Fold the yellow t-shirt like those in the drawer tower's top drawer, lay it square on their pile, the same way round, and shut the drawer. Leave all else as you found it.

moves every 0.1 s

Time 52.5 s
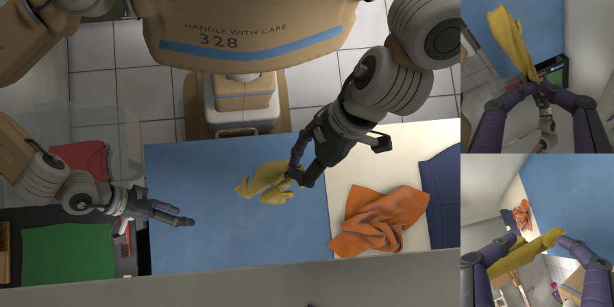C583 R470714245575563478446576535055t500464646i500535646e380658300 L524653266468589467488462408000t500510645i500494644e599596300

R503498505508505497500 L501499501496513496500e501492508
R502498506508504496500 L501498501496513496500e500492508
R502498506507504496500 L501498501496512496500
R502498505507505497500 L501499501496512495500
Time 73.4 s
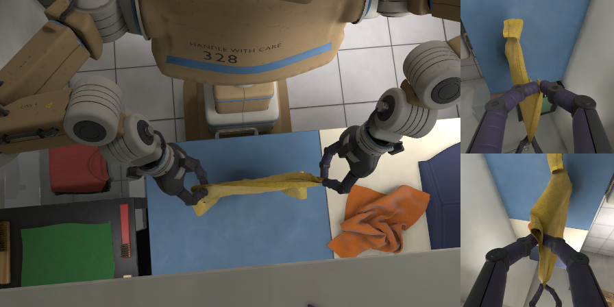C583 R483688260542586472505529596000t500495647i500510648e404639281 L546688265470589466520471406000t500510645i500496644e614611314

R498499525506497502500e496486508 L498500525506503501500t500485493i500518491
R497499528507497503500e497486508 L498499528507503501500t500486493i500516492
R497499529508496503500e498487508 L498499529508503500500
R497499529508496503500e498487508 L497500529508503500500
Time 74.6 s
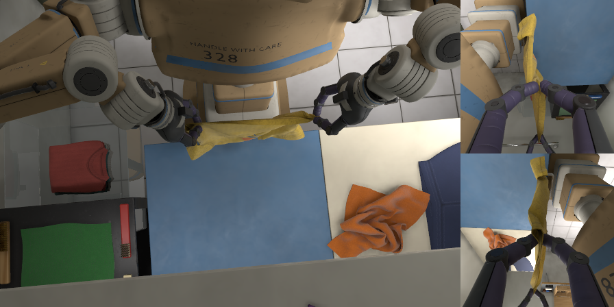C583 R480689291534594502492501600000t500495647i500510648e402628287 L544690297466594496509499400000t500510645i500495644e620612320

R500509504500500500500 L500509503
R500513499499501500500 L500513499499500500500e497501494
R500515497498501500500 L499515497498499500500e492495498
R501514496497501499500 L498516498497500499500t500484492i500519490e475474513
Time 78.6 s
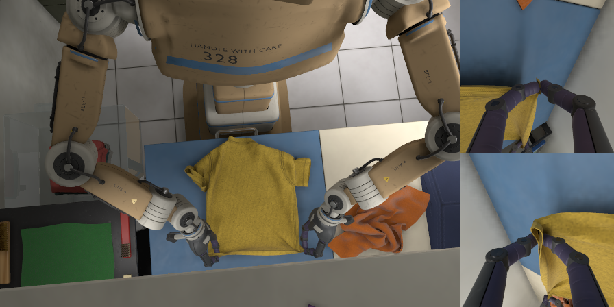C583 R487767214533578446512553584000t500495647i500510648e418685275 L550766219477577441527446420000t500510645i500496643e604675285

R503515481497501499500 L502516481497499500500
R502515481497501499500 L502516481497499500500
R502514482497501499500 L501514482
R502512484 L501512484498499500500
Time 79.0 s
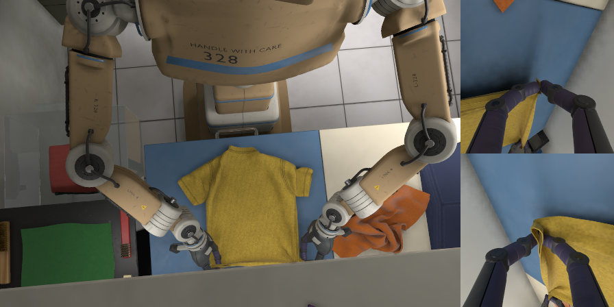C583 R488774205533575443513556582000t500495647i500510648e426690275 L551774210478575438528444422000t500510645i500496643e598683285

R502510487498501500500 L501510487498499500500
R501506491 L501506491498500499500
R501503495 L501503495t500472483i500534476
R501500499499500500500 Lt500477487i500527483
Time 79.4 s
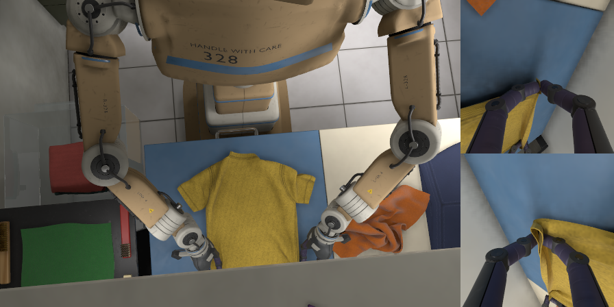C583 R489777201532575442514557581000t500495647i500510648e432693276 L551777206478574437527442423000t500510645i500496643e593687285

L500499501499499500500t500483491i500520489
Lt500486493i500516492
R499498501
hold
Li500516492
hold
Ri500452463 Lt500486493
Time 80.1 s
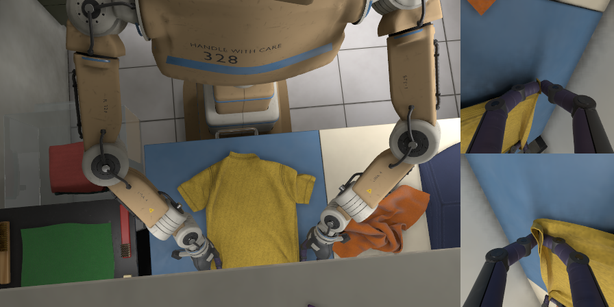C583 R489777201532574441514558581000t500495647i500510648e432694276 L551777206479574436528442424000t500511646i500496644e592688286

R499498500t500525484i500462475 L501498500t500490495i500510495
R499497499t500509494i500481491 L501497499t500499499i500497501
R500496498t500490499i500505498 L501497498t500506500i500488503
R500496498t500495499i500501498 L501496498t500507500i500487503
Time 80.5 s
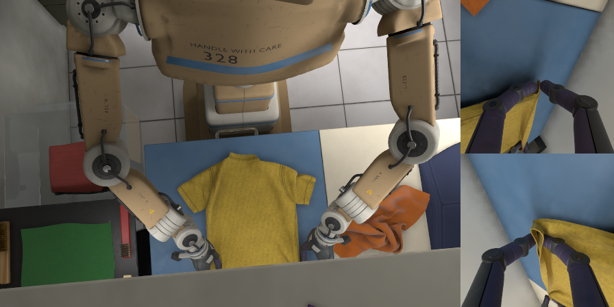C583 R489776199532574441514558581002t500490646i500509646e433693276 L552777205479574436528442424007t500513645i500490645e592688285

R500496498t500485500i500512499 L500495498t500510501i500485502
R500495497t500493500i500507500 L500494497t500506501i500492501
R501494497t500490500i500511500 L500494497t500506500i500493500
R500493497t500496500i500506500 L500494497t500505500i500495500
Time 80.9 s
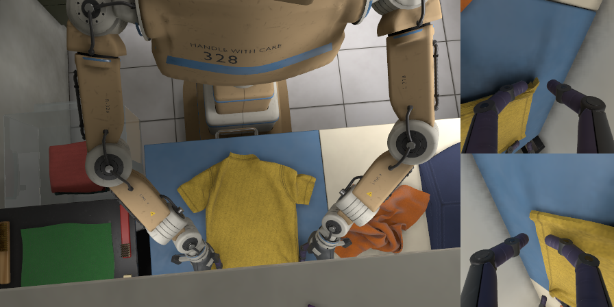C583 R489775197532574441514558581024t500479646i500520646e434693275 L552775203479574436528442424027t500522646i500478647e591687285

R500491497t500493500i500508500 L501492497t500505500i500495500
R500489498t500495500i500506500 L501489498t500505500i500495500
R500486500t500495500i500506500 L500485499i500496500
R499483501t500495500i500505500 L500483501t500504500i500495500
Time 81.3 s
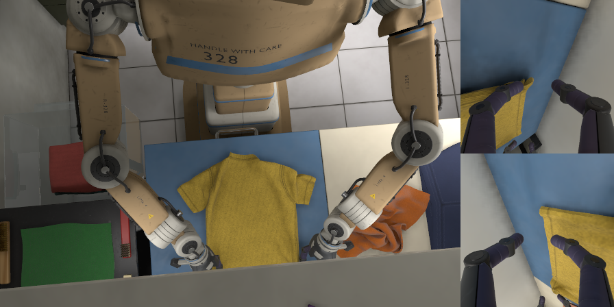C583 R489771196532574441514558580038t500472646i500527646e434690274 L552771202479574436528442424038t500528646i500473647e592684284

R500480504 L500481504t500503500
R499479508 L499478508i500498500
R499479511 L499478510
R499482511 L499482511
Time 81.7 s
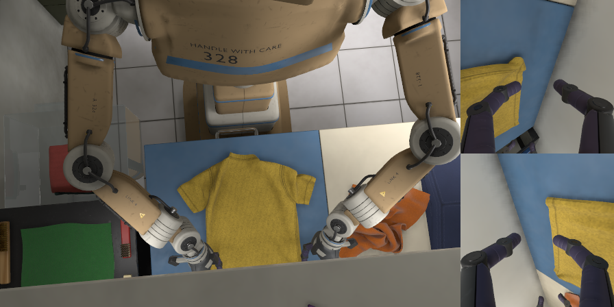C583 R489762199532574441514558580043t500469646i500529646e427685273 L552762205479574436528442424043t500530646i500470647e597678284

R499488507 L500489508
hold
hold
hold
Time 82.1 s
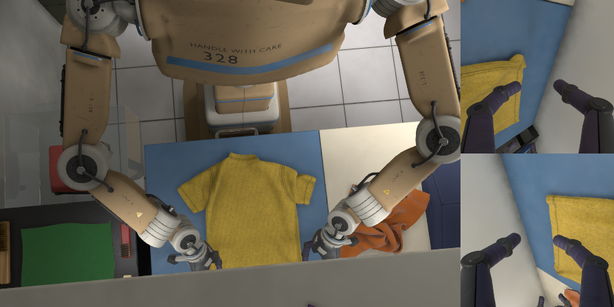C583 R488761200532574441514558581043t500469646i500529646e425684273 L552761206479574436528442424043t500530646i500470647e599676284

R496498511502502499500t500505500i500496500 L500498511502498501500t500495500i500505500e500496499
R491498522504505499500t500508498i500489498 L501498521504494502500t500492498i500513497
R487498530506508499500t500504500i500496500 L503498530506491503500t500496500i500504500
R485499534508510499500t500509498i500487497 L503499535507489503500t500489497i500516495
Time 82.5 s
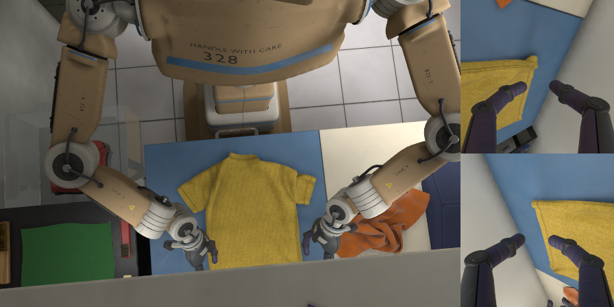C583 R484760210528578444522552583031t500475645i500523645e419684274 L553761215482577439537448423029t500524645i500478646e603674285

R485499536509510499500t500499501i500502501 L504499536508488504500t500501501i500497501
R485500536509511499500i500503501e488498503 L503499535509487504500
R486500533509511499500 L503500533509487503500
R486500532510511499500 L503501532509487503500i500496501
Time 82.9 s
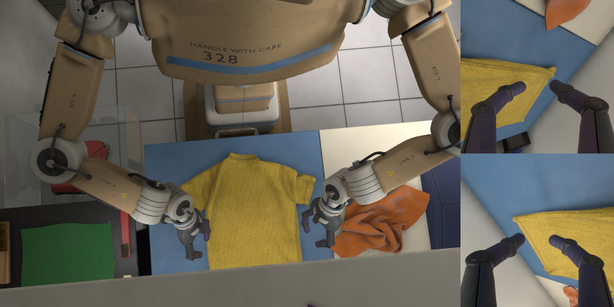C583 R478761224522584450536541584032t500475646i500524646e413683276 L554761230489584446554460426032t500525646i500476646e607673286

R487501530510510499500 L503501530509488504500
R488501528509510499500 L503501528509487504500e499499499
R489501527509511499500 L503501526508487503500
R490501525510511499500 L502501525508487503500
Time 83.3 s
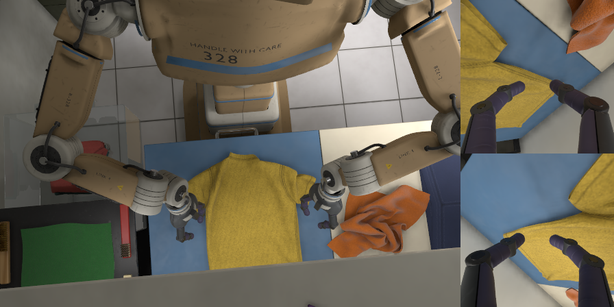C583 R473762236517589458550529582033t500475646i500524646e410684277 L556762242493589455570472434033t500525646i500476646e608673287

R491502523510511499500 L502501524509487503500
R492502521509511499500 L502502521509488504500
R492503520509511499500 L501503520509488504500
R493503519510511499500 L501502518509487503500
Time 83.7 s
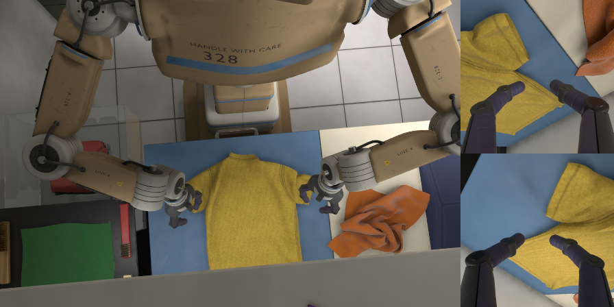C583 R469763245513594468563517575033t500475646i500524646e409684278 L557763251495594465582484445033t500525646i500476646e607675287

R494503517510510499500 L501503517509487503500
R496503515509510499500e503494497 L501503515508488504500
R497504513509511499500e504491495 L501504513508488504500
R498504511509511499500e503496497 L501504511508488503500
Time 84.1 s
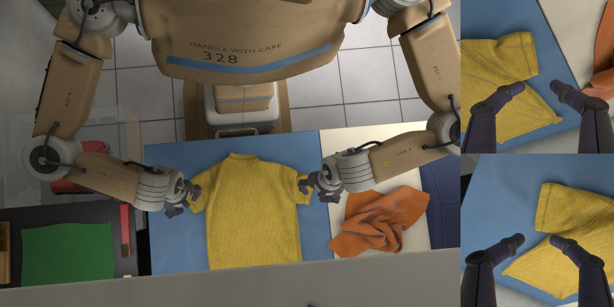C583 R467766251510597479575506566033t500475646i500524646e410683277 L557766257496597476592494460033t500525646i500476646e607676287

R498505509508509499500e503501499 L500506509508489503500
R498508508507507499500 L499509507506491503500
R499517506504504499500 L499517506503495502500
R500524505 L500524505
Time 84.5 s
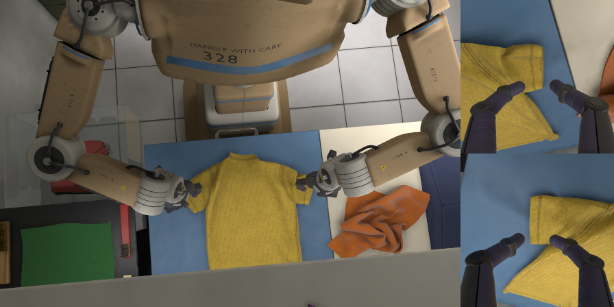C583 R467772254510599487581500559033t500475646i500524646e411685277 L557772259495598483596500470033t500525646i500476646e606680287

R499522504 L500522503
R500517502 L500517503500500500500
R500508501 L500508502
hold
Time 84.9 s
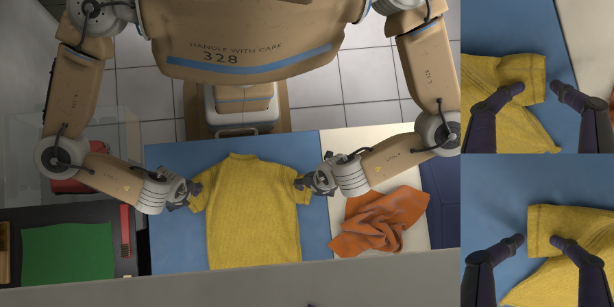C583 R467778254510599486580500559033t500475646i500524646e412689279 L557778260495599484596500471033t500525646i500476646e605684288

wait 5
L501498501
hold
hold
L500499501
hold
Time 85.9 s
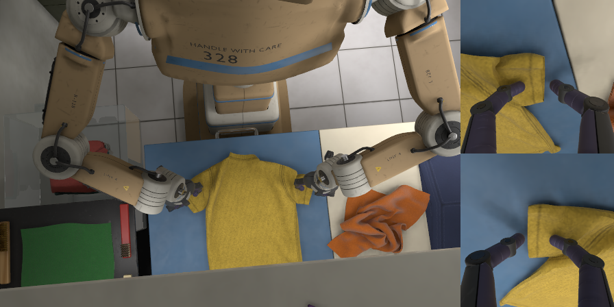C583 R466778254511598486580500559033t500475646i500524646e412689279 L557778260495598483596500471033t500525646i500476646e605684289

R501499500 L500500501
R501500500
R500501501 L500501501
R500501501 L500501500
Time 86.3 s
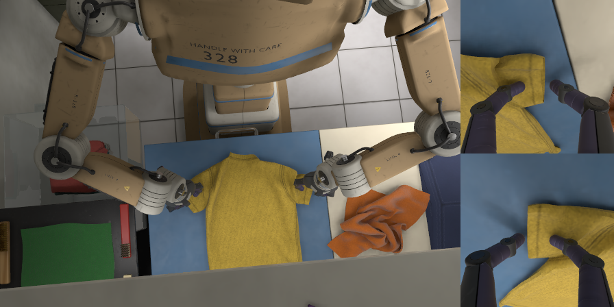C583 R467779254511598486580500559033t500475646i500524646e412690279 L557779260495598483596500471033t500525646i500476646e605685289

R500501501 L500501500
R500501501 L499500501
R500501501 L499500501
L500501501
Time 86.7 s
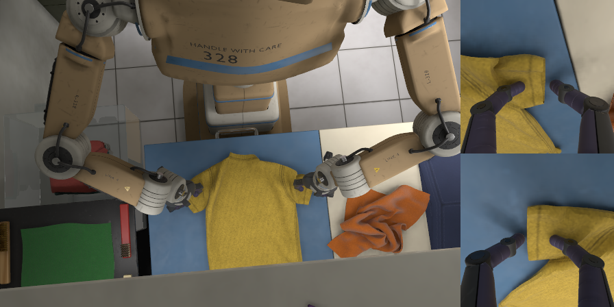C583 R467780254511598486580500559033t500475646i500524646e412690279 L557780260495598483596500470033t500525646i500476646e605685289

R500500501 L500501501
R500501501t500501500 L501501501t500499500i500501500
R501501501t500506498i500492498 Lt500494498i500508498
Rt500514496i500480494 Lt500487496i500517495
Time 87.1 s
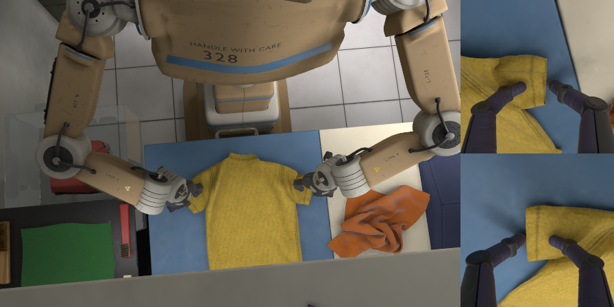C583 R467780254511598486580500559026t500478645i500521645e412690279 L557780260495598483596500470025t500522645i500480645e605685289

R500501501t500521492i500470488 Lt500482493i500526490
Rt500513496i500481493 L500500501t500504502i500494503
R500499501t500503501i500498501 Li500486505
R500500501t500499502i500503503 L500499501t500513505i500480507
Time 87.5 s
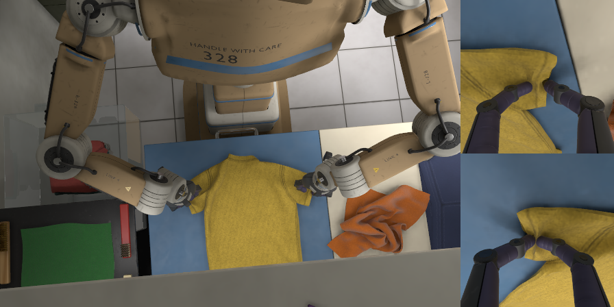C583 R467781254511598486580500559001t500489643i500507642e412691279 L557780259495598483596500470018t500519645i500484645e604686289

Rt500499502i500504503 Lt500509502i500486503
R500501501t500498502 Lt500507502i500489503
Ri500503502 Li500490502
Rt500497502i500503502 Lt500502500i500496501
Rt500495502i500505502 L501501501t500493498i500509498
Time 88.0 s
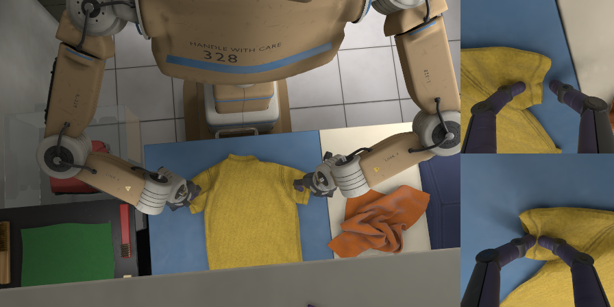C583 R467781254510598486581500559002t500490643i500509644e413691279 L557780259495598483596500470031t500524646i500477646e605685289

Rt500491503i500509503 Lt500484494i500523492
Rt500489503i500512503 Lt500474489i500536483
R500501501t500488503i500512503 Lt500504502i500494503
Rt500488503i500512503 L500499501t500512505i500483507
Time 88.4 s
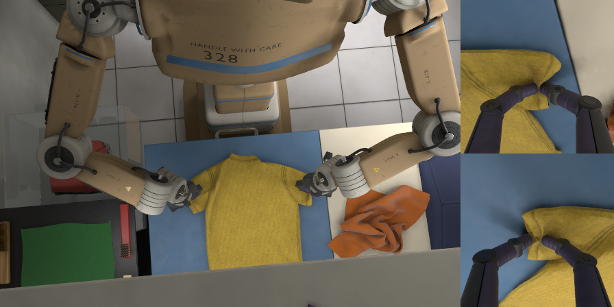C583 R467780254511598486580500559013t500485644i500515645e413690279 L557781259495598483596500471001t500511642i500494641e604686289

R499501502t500489503i500511503 L500500501t500514505i500480507
R499501502i500510503 L500501501i500487504
Rt500496501i500504501 Lt500505502i500491503
Rt500506499i500492498 Lt500498500i500502500
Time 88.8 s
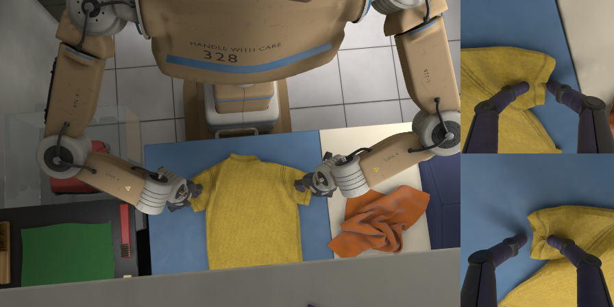C583 R467780254511598486580500559026t500478646i500521646e413690279 L557780259495598483596500470022t500521646i500482646e604686289

Rt500515495i500478492 L501501501t500490497i500514496
R499501502t500525489i500466483 Lt500483494i500523491
Rt500523489i500470483 Lt500484493i500523490
Rt500512495i500484493 L500499502t500492498i500511496
